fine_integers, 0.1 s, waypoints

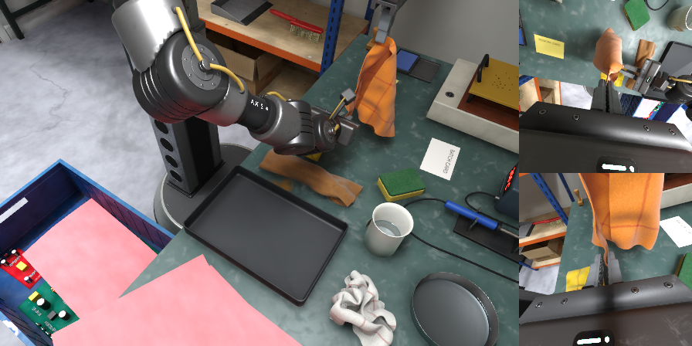R 442 17 120, 0 88 -47, 100 0 0, 10. L 459 77 319, 0 0 -100, -1 -100 0, 2. Base. Camera 637 -634 741, -35 51 -79, 83 56 0
44212,1664,12010,-15633,-15569,-9338,976,45926,7675,31895,-31413,173,73,248,0,0,0

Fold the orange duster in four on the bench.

44222,1629,12119,-15636,-15575,-9342,309,45976,7641,31915,-31467,193,137,184,-4,0,8
